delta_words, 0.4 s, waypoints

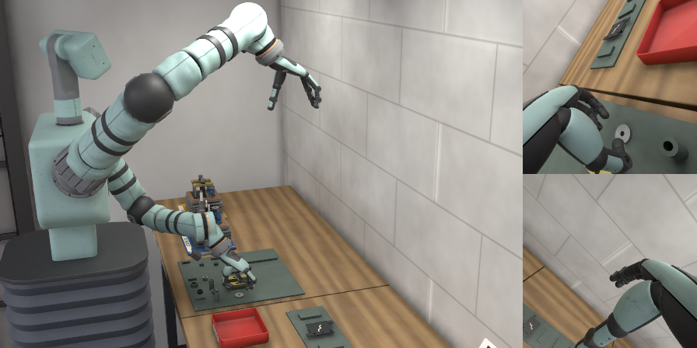R 61 292 1411, 0 100 0, 97 0 24, 81, tips 13 -10 103, 18 89 104, 3 90 105. L -84 850 1617, 0 100 0, -97 0 26, 20, tips 14 -17 90, 14 -62 91, 5 -36 62. Base. Camera 1756, -1 30 95, 100 3 0

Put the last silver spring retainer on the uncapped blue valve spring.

R right 0 tipaway 0 L down 24 away 2 close 1t500500500i500500500m500500500 B500500500
